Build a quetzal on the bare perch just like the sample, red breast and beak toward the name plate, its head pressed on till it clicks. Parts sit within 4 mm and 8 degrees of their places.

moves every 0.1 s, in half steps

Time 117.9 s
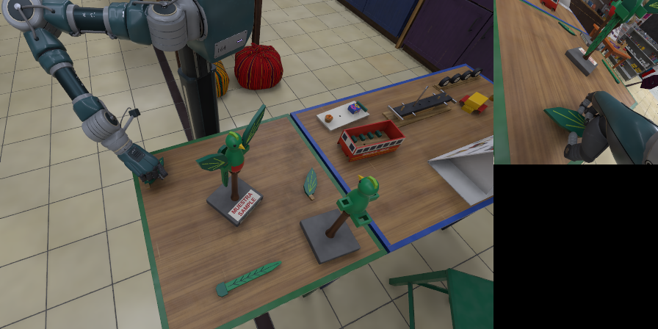C555 R424681363500600500588500453022t516521606i517572607m506544564r490541557l478541551e361586425

hold
R507488475508496503500m500501499r499501499l500501500
R512474445515492508500e505506434
R519462418521486514500e513510403
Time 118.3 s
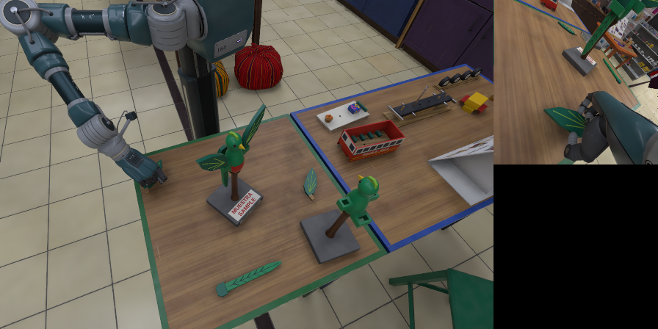C555 R425677356496600507590506457023t516521606i517572607m506545563r490542556l478542551e361586418

R525454404520480518500
R532442399518474522500
R538434398513470526500
R541428402509466527500
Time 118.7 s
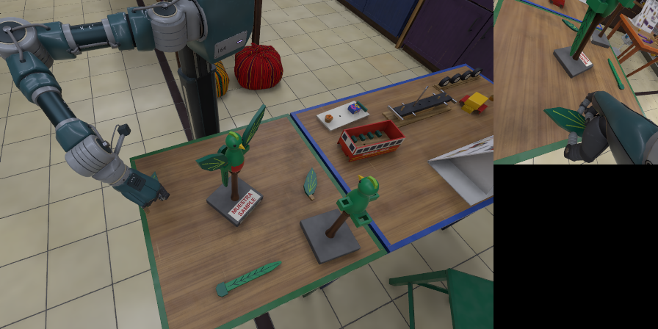C555 R431665335478596516594525477023t516521606i517572607m506545563r490542556l478542551e368587393

R543426406505464529500
R546422413501462528500
R550422417497460528500
R555420422495456530500
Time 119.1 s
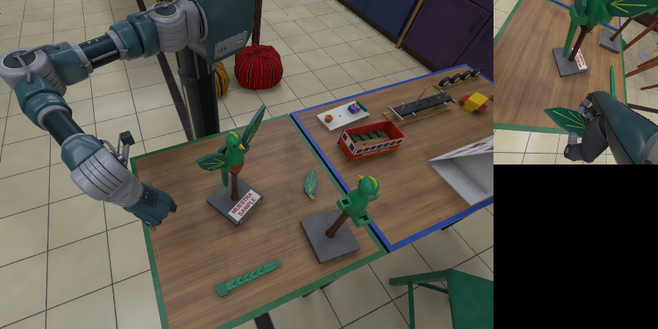C555 R441649316457590507590543504023t516521606i517572607m506545563r490542556l478542551e383591370

R561418426493454529500e596504412
R566418433489452529500
R569418439485450528500
R572420448483448528500
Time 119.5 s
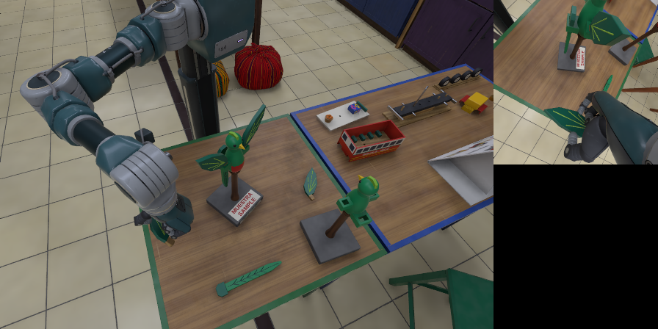C555 R454632301442579483574561529023t516521606i517572607m506545563r490542556l478542551e404591354

R576418454483448526500e597468457
R581422463483448526500e597458465
R582426469481448526500
R585432477481446526500
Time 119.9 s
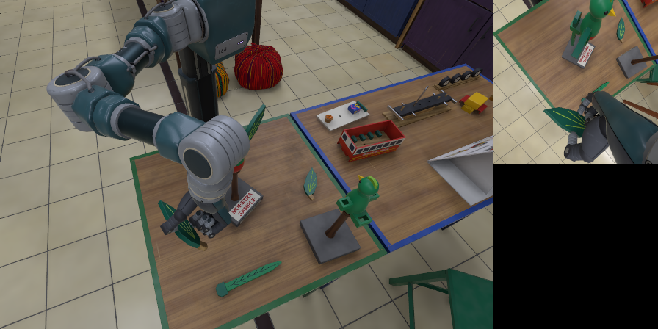C555 R471616292441564451547577544023t516521606i517572607m506545563r490542556l478542551e424584346

R586438484481446526500e576460488
R587444492479448526500e565458495
R589448498479448526500e563462499
R590454504479448526500
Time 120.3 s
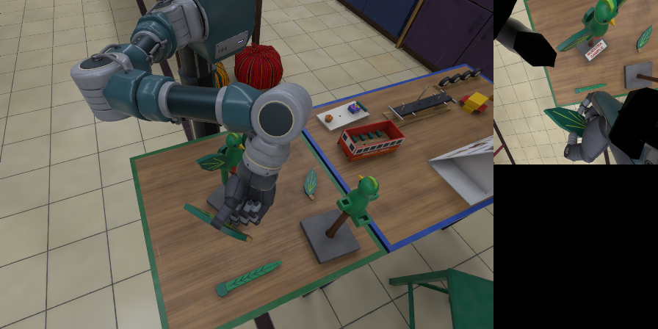C555 R491604289456545422513589544023t516521606i517572607m506545563r490542556l478542551e439575345

R591458510481450526500
R593466519481450526500
R594472523479450528500
R593482529479450528500
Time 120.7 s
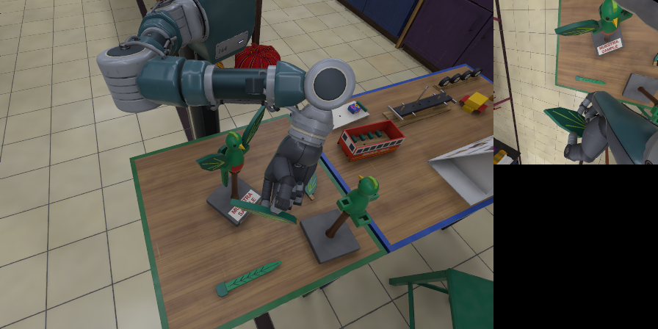C555 R512596291481525405482594529023t516521606i517572607m506545563r490542556l478542551e450571345

R595490535479452530500
R594500541476452532500
R596510545476454532500
R591522549479458530500
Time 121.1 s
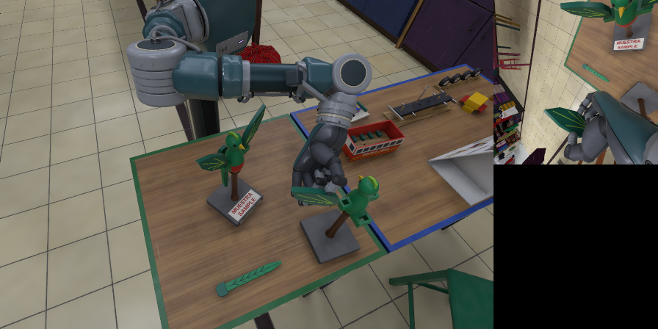C555 R533596299511508401455589502023t516521606i517572607m506545563r490542556l478542551e461569347

R583532548481462528500e553502512
R566542542483470522500
R545546531488478517500
R522548519493488509500
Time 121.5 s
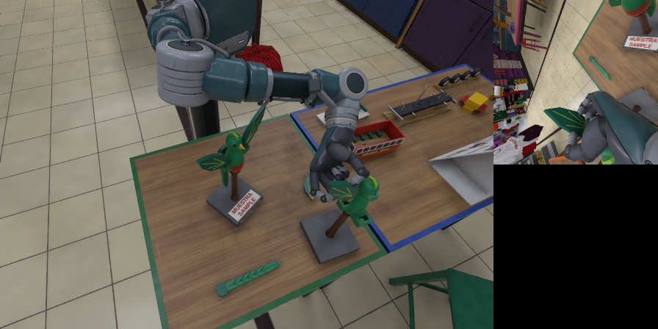C555 R546605306530500405443581483023t516521606i517572607m506545563r490542556l478542551e471571349

R507540507
R502524502
hold
hold
hold
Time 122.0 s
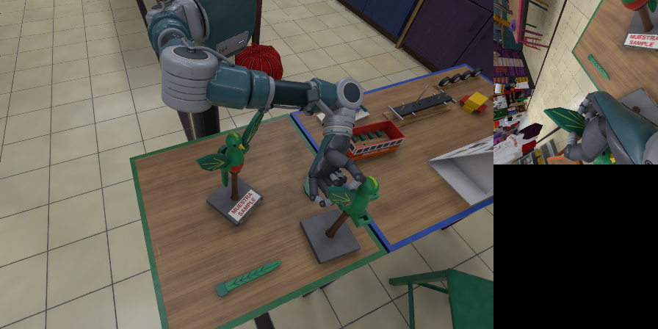C555 R547610306530500405443580482023t516521606i517572607m506545563r490542556l478542551e472573349

hold
R498498504
R495498506
hold
hold
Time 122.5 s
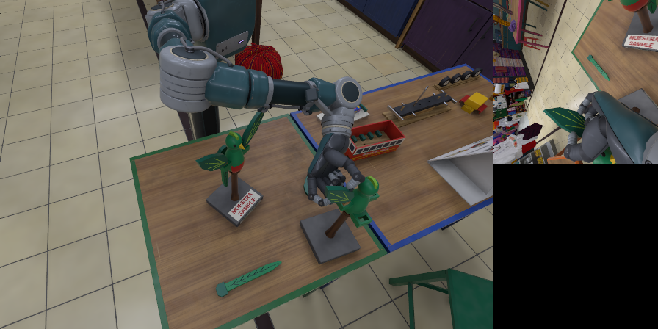C555 R546610307530500405443580482023t516521606i517572607m506545563r490542556l478542551e472573349

hold
R507504511502498500500
R510508517502496500500
R510508517502496500500
R508506515502496500500
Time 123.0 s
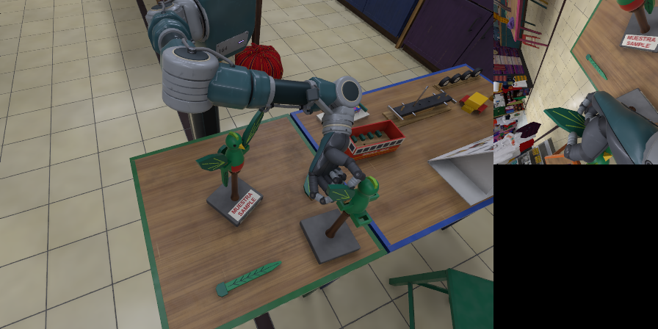C555 R548611309532501405444581482023t516521606i517572607m506545563r490542556l478542551e473574349

hold
hold
hold
R502500502
R502502502498502498500
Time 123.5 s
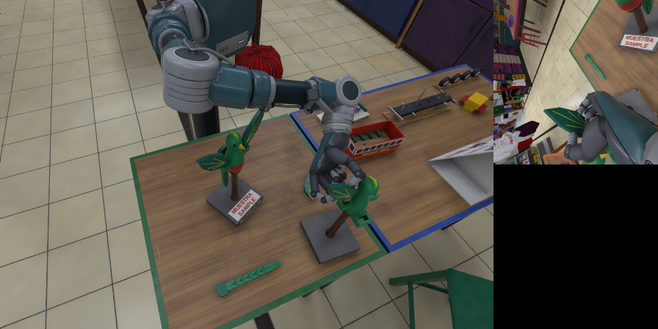C555 R549612310533502406444581482023t516521606i517572607m506545563r490542556l478542551e473574349

R502504504
R500504504498502498500
R500504504
R500506504500502500500
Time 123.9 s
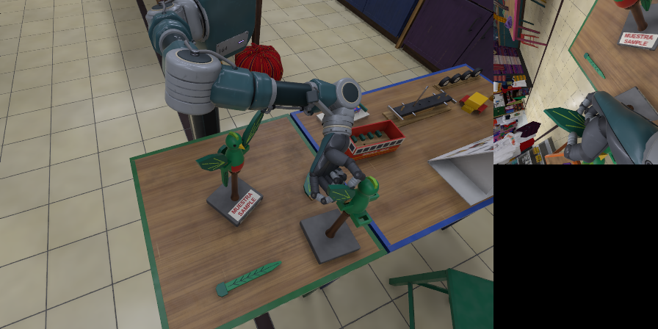C555 R549613309532501405445581482023t516521606i517572607m506545563r490542556l478542551e474575349

R502510504
R502512504
R500510502500500498500
R498510502500500496500
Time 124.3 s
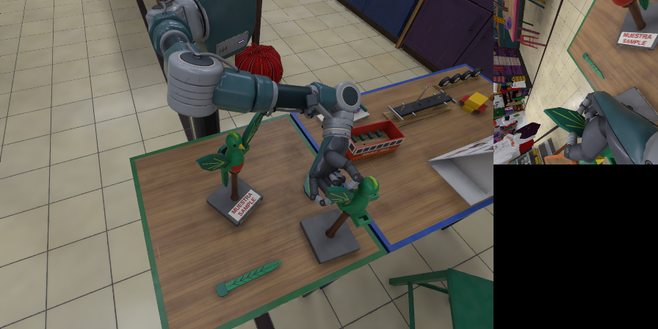C555 R549615309531501405445582483023t516521606i517572607m506545563r490542556l478542551e474576349

R498510504500500496500
R500510504500500496500
R500508504500500496500
R500506502
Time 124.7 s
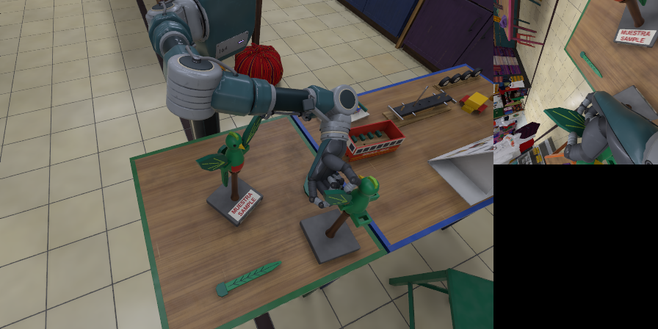C555 R548618309531500405447583483023t516521606i517572607m506545563r490542556l478542551e474578349

hold
hold
R500500504
hold
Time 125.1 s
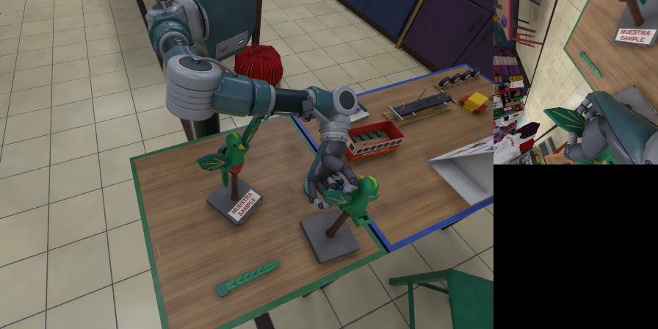C555 R548618309531500405448583483023t517521606i517572607m506545563r490542556l478542551e474578349

Rt501505499i501494499r500501500
Rt500501500i500499500r500501500
Rt500499500i500501500r500499500
Rt499498500i500501500r500499500
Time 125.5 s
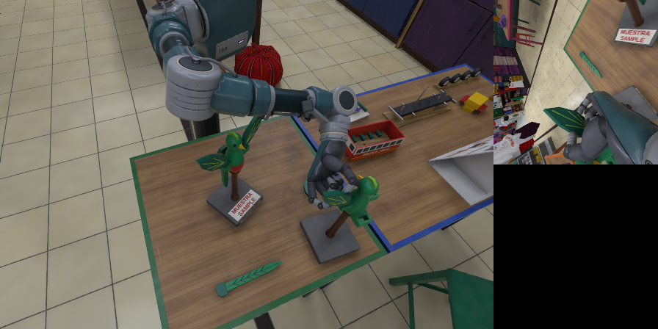C555 R548618309531501405447583483024t517520607i517573608m506545563r490542556l478542551e474578349

Rt499498500i500502500
Rt499497500i500502500
Rt497496501i499505500m500499503r500499502l500499501
Rt499497500m500499506r500499504l500500503
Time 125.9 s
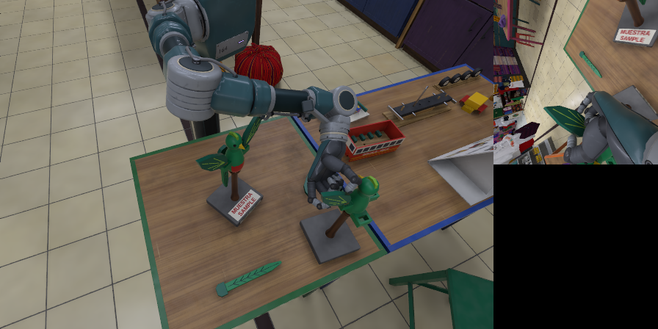C555 R548618309531501405447583483030t515516607i516577608m506545564r490541558l478541552e474578349

Rl500499504
Rt501500500m500500506r500499506
R497496506m500500505l501498504
R488492513m500499505r500500504
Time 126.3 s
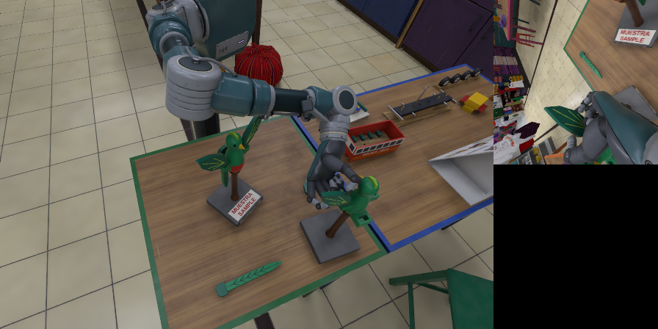C555 R548618310531501405448583483031t516516607i516579608m506544572r490540564l478540557e474578349

R478488520r500500502l501499503
R465482528r500500502
R464468530
R478438520500500500500l500500501
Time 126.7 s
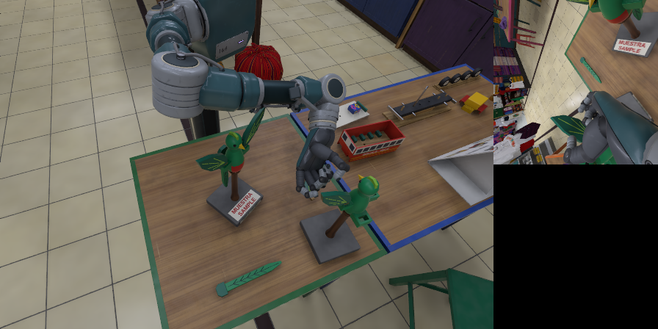C555 R541613315531501405447583483030t516516607i516579608m506543574r490540566l479539559e468575347

R495412507e485454506
R502396502e489446511
R502392504e492432519
R500392504e491430523
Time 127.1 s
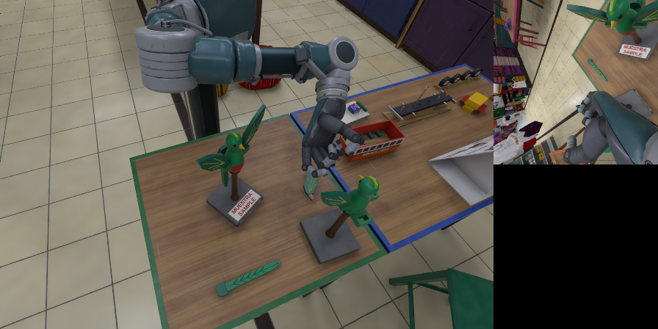C555 R541591315532501405448584483030t516516607i516579608m506543574r490540566l479539560e465564350

R500394504e492442521
R500406502500502500500
R500420502
R500434502e498462520
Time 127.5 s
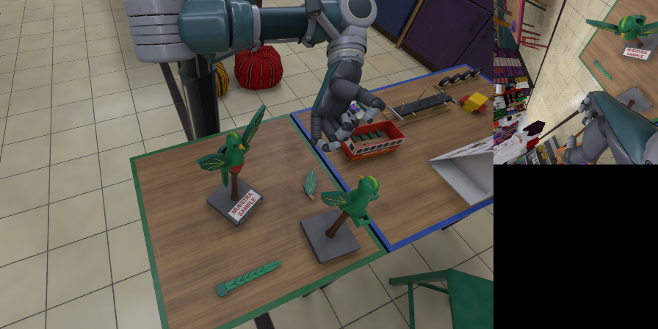C555 R541573315531501405448584484030t516516607i516579608m506543574r490540566l479539560e464554354

R500448504e496458522
R500470504
R500490504
hold
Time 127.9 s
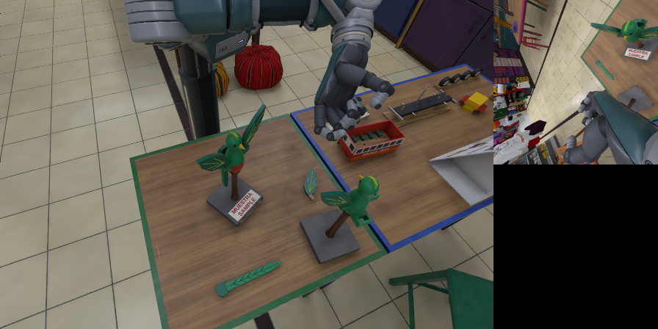C555 R541567315531501405448584484030t516516607i516579608m506543574r490540566l479539560e463548357

hold
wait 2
R501498506
hold
hold
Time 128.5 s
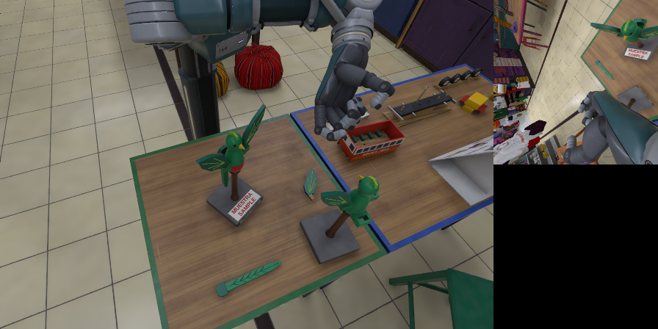C555 R541568315531501405448584484030t516516607i516579608m506543574r490540566l479539560e464548357

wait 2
B497497503
B492492508
B486487514
B481482519
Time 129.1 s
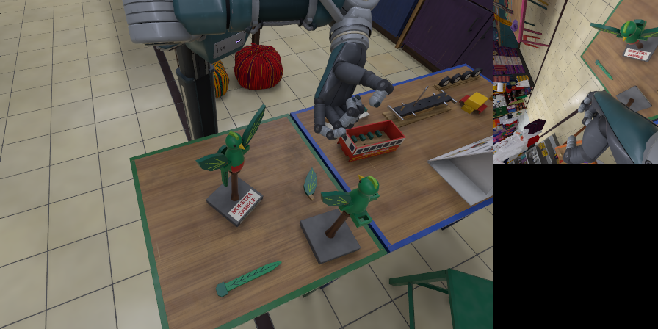C555 R541568317533501406448584482030t516516607i516579608m506543574r490540566l479539560e462548357

B476478524
B471473528
B467469532
B464465537
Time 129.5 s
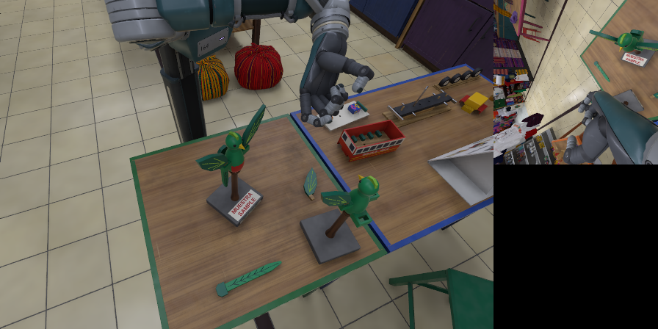C555 R536567325541501409450584478030t516516607i516579608m506543574r490540566l479539560e454548358

B461461541
B458457544
B455455546
B452453549
